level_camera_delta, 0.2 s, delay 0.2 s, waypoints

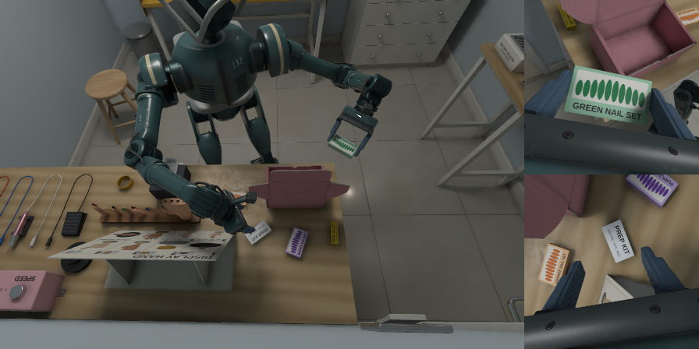R -90 736 269, 33 93 14, 44 -2 -90, 70. L 236 730 520, -45 69 -56, -77 1 63, 92. Base. Camera 892, -5 87 49, 100 5 0

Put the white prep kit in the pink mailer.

R523562486498481508497 L500502510500500500498 B500500500
